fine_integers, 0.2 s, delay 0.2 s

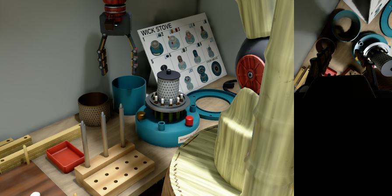R 586 -211 189, -1 0 -100, -82 -57 1, 83. Camera -80 435 564, 57 -68 -46, -77 -64 -1
58607,-21126,18854,27788,-14553,-69,8266

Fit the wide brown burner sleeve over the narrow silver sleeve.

64583,-16009,13472,28429,-13486,146,12346
